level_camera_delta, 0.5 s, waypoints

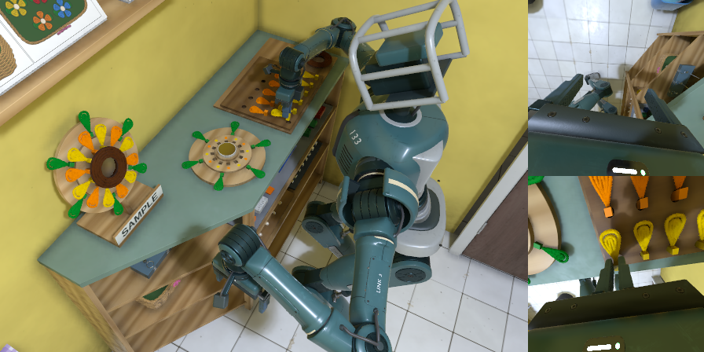R 100 977 1057, -1 100 -1, 41 1 91, 10. L -27 905 399, 0 100 1, -80 0 60, 110. Base. Camera 1840, 2 78 63, 100 -3 0

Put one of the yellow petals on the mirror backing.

R430484435500439500490 L500500500 B500500500
